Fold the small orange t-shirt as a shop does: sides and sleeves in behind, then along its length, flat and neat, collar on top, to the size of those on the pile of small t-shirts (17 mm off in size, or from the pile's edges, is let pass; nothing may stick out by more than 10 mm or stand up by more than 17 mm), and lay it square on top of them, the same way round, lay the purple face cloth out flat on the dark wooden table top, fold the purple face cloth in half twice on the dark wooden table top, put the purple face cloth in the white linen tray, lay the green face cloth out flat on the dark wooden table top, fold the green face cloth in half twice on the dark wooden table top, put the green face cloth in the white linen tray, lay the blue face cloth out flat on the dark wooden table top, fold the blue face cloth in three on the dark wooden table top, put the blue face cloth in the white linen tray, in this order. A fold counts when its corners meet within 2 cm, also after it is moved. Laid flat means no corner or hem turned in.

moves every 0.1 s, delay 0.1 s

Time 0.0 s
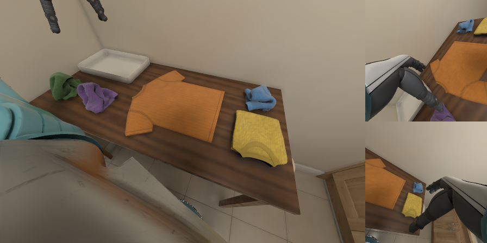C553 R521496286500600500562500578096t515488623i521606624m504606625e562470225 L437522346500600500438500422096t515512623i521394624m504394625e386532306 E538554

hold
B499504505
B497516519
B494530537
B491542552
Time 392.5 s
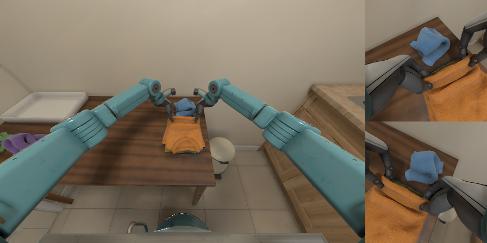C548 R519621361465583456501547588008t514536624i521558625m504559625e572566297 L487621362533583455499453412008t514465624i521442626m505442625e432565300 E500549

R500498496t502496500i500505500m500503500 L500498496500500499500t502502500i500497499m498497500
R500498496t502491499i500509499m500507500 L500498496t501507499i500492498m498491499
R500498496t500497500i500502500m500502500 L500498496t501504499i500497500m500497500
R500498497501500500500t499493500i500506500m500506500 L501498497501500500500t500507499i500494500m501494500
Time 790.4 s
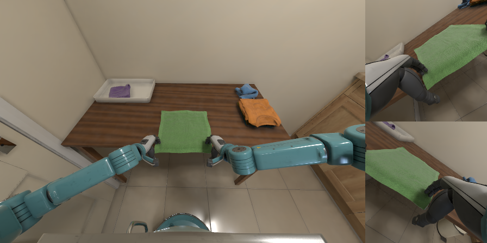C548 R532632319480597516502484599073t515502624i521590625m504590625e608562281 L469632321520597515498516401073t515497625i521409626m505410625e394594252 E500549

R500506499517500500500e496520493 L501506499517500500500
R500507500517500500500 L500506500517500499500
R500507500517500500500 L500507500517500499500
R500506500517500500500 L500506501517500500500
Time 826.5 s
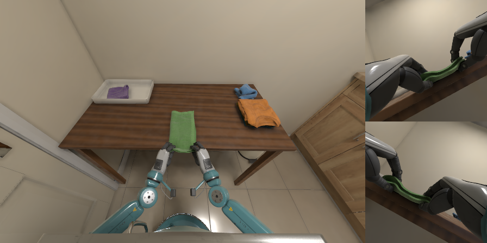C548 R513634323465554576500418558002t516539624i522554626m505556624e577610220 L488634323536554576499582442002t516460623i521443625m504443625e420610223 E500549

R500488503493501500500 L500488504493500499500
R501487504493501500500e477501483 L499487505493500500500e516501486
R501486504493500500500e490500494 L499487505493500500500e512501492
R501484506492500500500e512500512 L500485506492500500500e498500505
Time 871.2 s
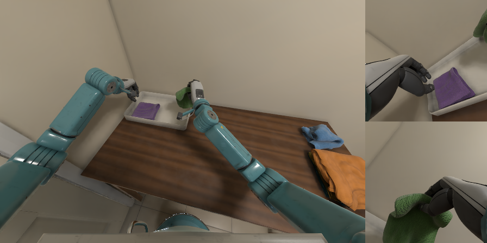C548 R507584377476554581513420558006t515537623i520558626m504559625e562599272 L441594375501598520495520402016t515469624i521438625m504438625e404578283 E500549

R482500519e481489514
R482500520501500500500e482487515
R482500520502500499500e484485516
R483502519e487483517
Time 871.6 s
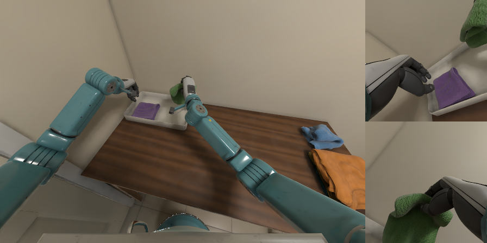C548 R499584386477553582513418556006t515537623i520558626m504559625e554594278 L441594375501598520495521402016t515469624i521438625m504438625e404578283 E500549

R485505519501500500500e488481517
R485509519501500500500e488480517
R485515519502500500500e487478518
R487517519e485476518
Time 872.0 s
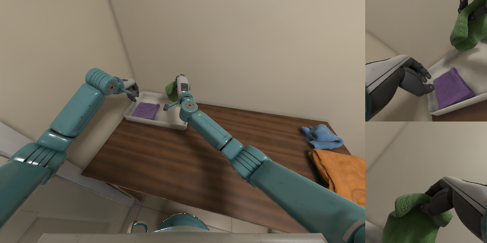C548 R494587393477551583512417555006t515537623i520558626m504559625e550588284 L441594375501598520495520402016t515469624i521438625m504438625e404578283 E500549

R491515516501500500500e484476514
R494511512501500500500e485480510
R497506506e491488505
R499502502
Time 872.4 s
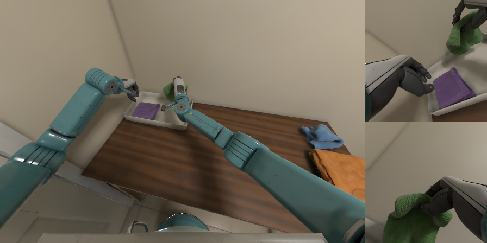C548 R490592399477549584512416553006t515537623i520558626m504559625e543577290 L441594375501598520495520402016t515469624i521438625m504438625e404578283 E500549

hold
hold
hold
hold
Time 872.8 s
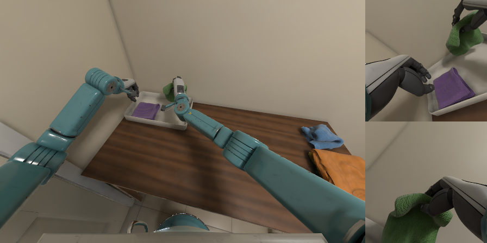C548 R490593399477550584512416553006t515537623i520558626m504559625e543577291 L441594375501598520495521402016t515469624i521438625m504438625e404578283 E500549

hold
R500500499
hold
hold
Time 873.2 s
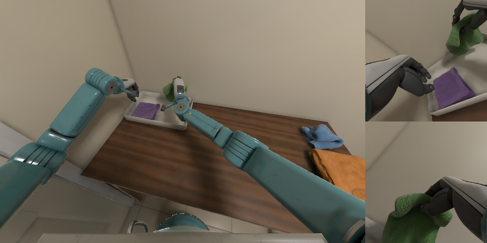C548 R490593399477550584512416553006t515537623i520558626m504559625e543577290 L441594375501598520495520402016t515469624i521438625m504438625e404578283 E500549

hold
hold
hold
hold
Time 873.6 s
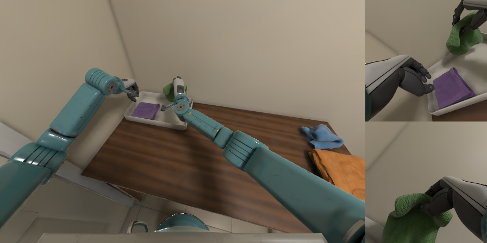C548 R490593399477550584512416553006t515537623i520558626m504559625e543577290 L441594375501598520495520402016t515469624i521438625m504438625e404578283 E500549

R501504501499499500500
R501507502
R502512504498499501500e498493503
R501515504496498502500e496491504
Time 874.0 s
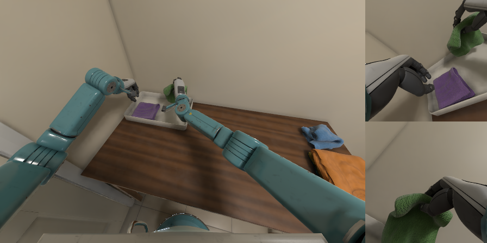C548 R490595399476551583512417554006t515537623i520558626m504559625e543577290 L441594375501598520495520402016t515469624i521438625m504438625e404578283 E500549

R502516504496498502500e494491503
R501517502497498502500e489491501
R501517502498499501500e482491499
R501516502498500500500e466487494
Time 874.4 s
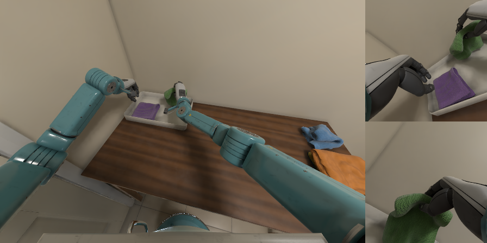C548 R491603401472554579513420559006t515537623i520558626m504559625e538573292 L441594375501598520495521402016t515469624i521438625m504438625e404578283 E500549

R500513499e472492493
R498512495498500500500e495502497
R498511490
R498510485498501500500
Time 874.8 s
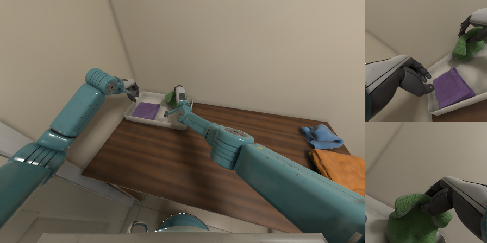C548 R491607400473555579513421560006t515537623i520558626m504559625e532571290 L441594375501598520495520402016t515469624i521438625m504438625e404578283 E500549

R498508483498501501500e530517500
R497507484497500500500e521509500
R496509485496500500500e516505500
R497509485496501500500m501494498e513504500
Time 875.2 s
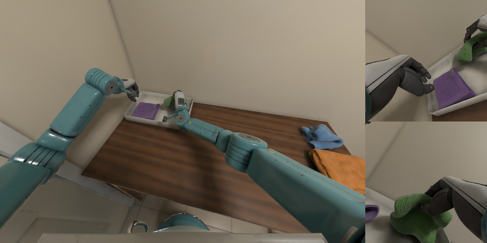C548 R489612392473559576514424564006t515537623i520558626m504559625e546578290 L441594375501598521495521402016t515469624i521438625m504438625e404578283 E500549

R497510485495501500500e511504500
R496509486494500501500t502517494e510503500
R496509486494500501500e509503500
R497508486494501500500i500486495
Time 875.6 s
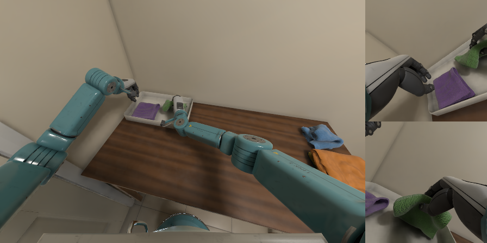C548 R488616386473564572515429569006t515537624i520558626m504559625e550580290 L441594375501598520495520402016t515469624i521438625m504438625e404578283 E500549

R498507488494501500500
R498505491495500501500m500494498
R499504495
R499502498499500500500
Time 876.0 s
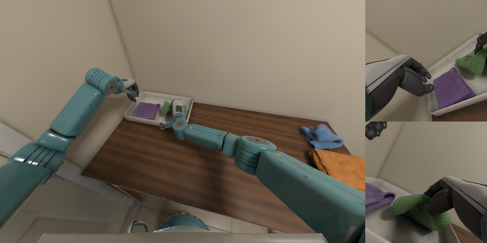C548 R487618382473568568516434573006t516536624i522557626m504558625e552581289 L441594375501598520495521402016t515469624i521438625m504438625e404578283 E500549

Rt501519493
Ri498486494
Rm500494497
hold
Rt502519493
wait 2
R500501499499500500500
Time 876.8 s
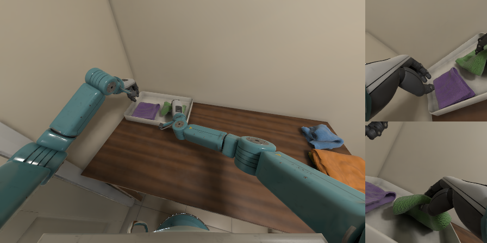C548 R487618382473569567516434574006t515536624i520557626m504558625e552581289 L441594375501598520495520402016t515469624i521438625m504438625e404578283 E500549

R500502497497500500500
R499504494496501501500
R498506492494501502500
R497508491493500502500
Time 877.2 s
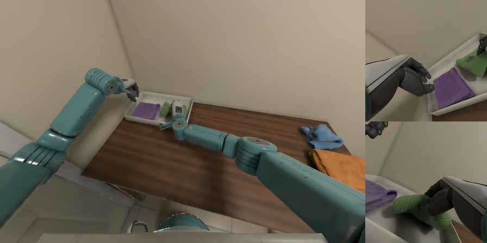C548 R486620379473572564518439577006t515536624i520557626m504558625e552582289 L441594375501598520495520402016t515469624i521438625m504438625e404578283 E500549

R497509492492500501500
R497510492492500501500
R497510493492500502500
R499510494492500502500
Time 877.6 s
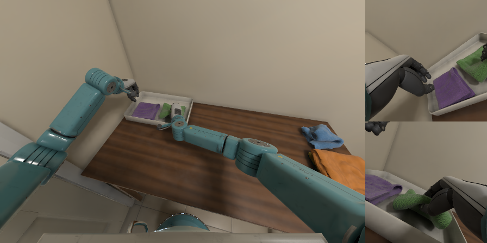C548 R485624376471578555519448583006t515536624i520556625m504558625e553583288 L441594375501598520495520402016t515469624i521438625m504438625e404578283 E500549

R499510496493500502500
R499510498495500501500
R499509499496500500500
R500505500
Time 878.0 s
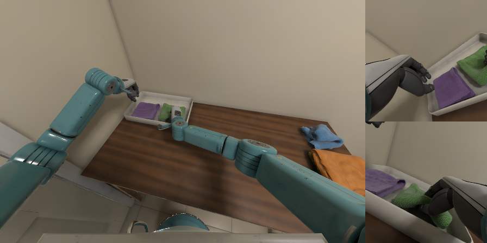C548 R485629374470582549520455587006t515536624i520556625m504558624e552583288 L441594375501598520495520402016t515469624i521438625m504438625e404578283 E500549

hold
hold
R501500502498500501500t502519493i500488495m500495498
R501500503496499502500t502512496i500493497m500497499
R501500504494499502500t501499499i500504499m500505500
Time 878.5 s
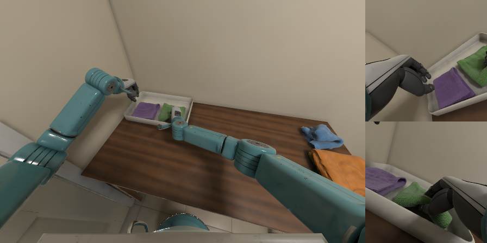C548 R485629375469583547520458588006t515535624i521556625m504558624e552583288 L441594375501598520495521402016t515469624i521438625m504438625e404578283 E500549

R501500504493500502500t500498500i500504500m500503501
R501499503493500502500t500492500i500510500m500509501
R500499501493500501500t500495500i500506500m500505501
R500500500492500501500t501490500i500509500m500511500
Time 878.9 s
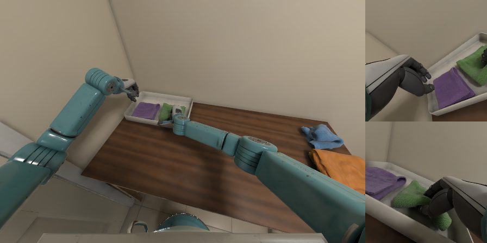C548 R485629376466586539521467592019t515530624i521564625m504564625e552580290 L441594375501598520495521402016t515469624i521438625m504438625e404578283 E500549

R500500500491500502500t500496500i500502500m500506500e500491506
R500501499490500502500t500494500i500506500m500511500
R500500498491500502500t500496500m501510500
R499500496491500502500i500504500
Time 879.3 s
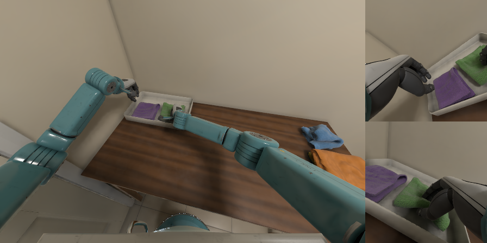C548 R485629375464589527521480596034t515523624i521571625m504574625e552577292 L441594375501598521495521402016t515469624i521438625m504438625e404578283 E500549

R499499495491500502500
R499497495492500502500m500501501
R499494495494500501500t500502500m499503500
R499490495t501509499i500495500m499498500
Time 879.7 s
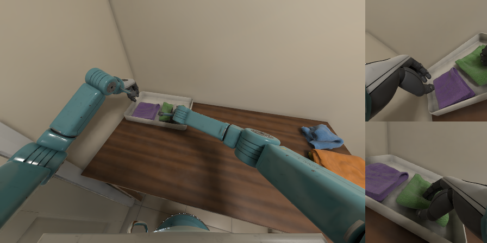C548 R484628372461591517522491597041t515521624i521573625m505580625e553576293 L441594375501598520495520402016t515469624i521438625m504438625e404578283 E500549

R498486495501500500500t501516497i500491498m500494499
R498482492504500499500t501518496i500489498m500492499
R498480489506500499500t499491501i500505500m500495500
R497478486507500499500i500509502m500498501e513500501
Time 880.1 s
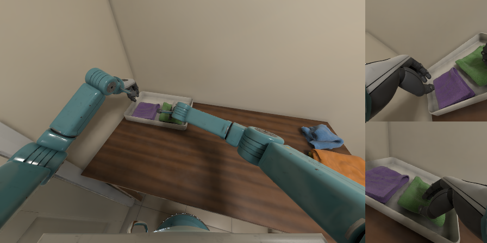C548 R484622370462591519522489597017t516537621i521564624m504574624e557576293 L441594375501598520495520402016t515469624i521438625m504438625e404578283 E500549

R496477484507500498500e511498501
R496474482507500498500e509498501
R496473482507500499500e508498501
R498482488e505499501
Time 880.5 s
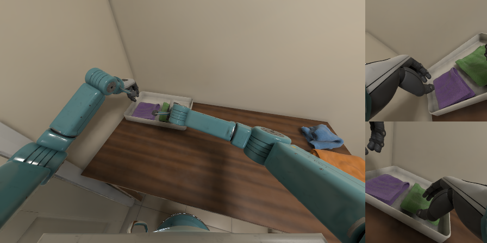C548 R482613364464589527522480595038t515521624i521573626m504574625e560576293 L441594375501598520495521402016t515469624i521438625m504438625e404578283 E500549

hold
hold
hold
hold
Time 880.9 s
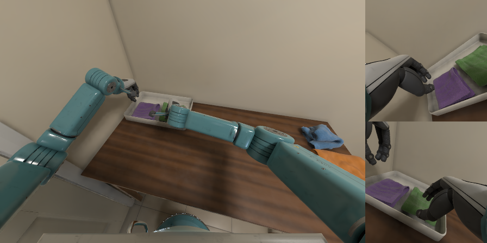C548 R482608361464588530522476595038t515520624i521573626m504574625e561575294 L441594375501598520495520402016t515469624i521438625m504438625e404578283 E500549

R500500502500497498500t501505500i500494500m500495500
R500500504500494496500
R501500506500491494500t500505500i500494500m500495500
R501501508500489493500t500504500i500494500m500495500
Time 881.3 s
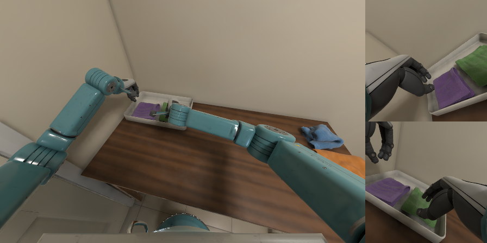C548 R482608362467590528513475596028t515525624i521568626m504569625e562573295 L441594375501598520495521402016t515469624i521438625m504438625e404578283 E500549

R501502509501487493500t500503500i500494500m500495500
R501503509501487493500t500503500i500494500m500495500
R501503509500487493500t500504500i500494500m500495500
R500503510500487492500i500494500m500495500
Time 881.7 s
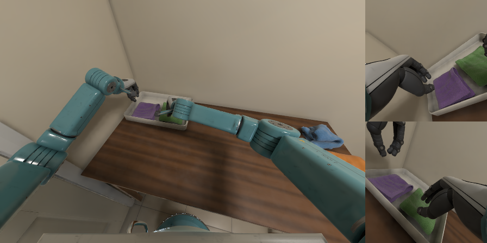C548 R483610366472593523493474596018t515528624i521560626m504562625e563569297 L441594375501598520495521402016t515469624i521438625m504438625e404578283 E500549

R501504509500487492500t500504500i500493500m500495500
R501504509500487493500t500504500i500493499m500495499
R501505509501487494500t500504500i500494499m500495500
R501507509503486494500t500504500m500495500e498489504
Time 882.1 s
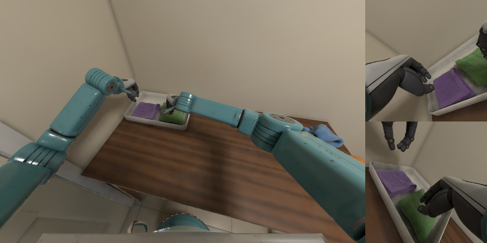C548 R483612370478596518472476593006t515533624i521552625m504556625e562565299 L441594375501598520495521402016t515469624i521438625m504438625e404578283 E500549

R501508509503486494500t500504500i500498500m500495500
R501509509503487494500t500504500m500496500
R501512509503487494500t500505500
R501513509503487494500t500505500
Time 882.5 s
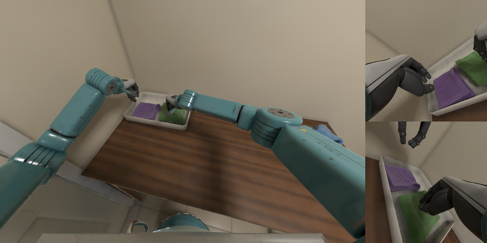C548 R484616374483597519452475584000t516538624i521551625m504551625e560562300 L441594375501598520495520402016t515469624i521438625m504438625e404578283 E500549

R501510507503489495500t500505500
R501507505502492497500t500502499i500498499m500499499
Rt500508497i499494498m500497499
R500501501t500504499i500496499m500498500
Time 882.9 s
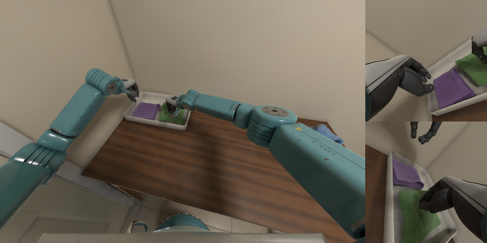C548 R484619376485597519441476577000t515541624i521551625m504550625e557561300 L441594375501598520495520402016t515469624i521438625m504438625e404578283 E500549

Rm500499500
hold
hold
Ri499498499
hold
hold
Ri500497499
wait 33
R500503501
R500506501
